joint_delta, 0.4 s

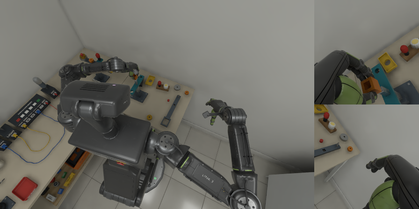R joints 86 115 -68 130 102 -66 2, 301 -411 305, 0 0 -100, 97 25 0, 96, tips 15 -12 123, 23 106 124, 6 106 125, -10 40 66, -21 39 60. L joints 82 41 -73 119 55 -87 66, 476 102 256, 1 -1 -100, -99 16 -2, 20, tips 15 -27 124, 24 -61 126, 7 -62 125, -10 -42 56, -22 -42 51. Torso joints 457. Base. Camera -96 -225 1017, 46 14 -88, 27 -96 -1

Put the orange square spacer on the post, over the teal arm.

R500500500501500500501500t500500500i500500500m500500500r500500500l500500500 L493496495504485495518485t505466486i497518493m499516492r500500500l501501501 B500500500
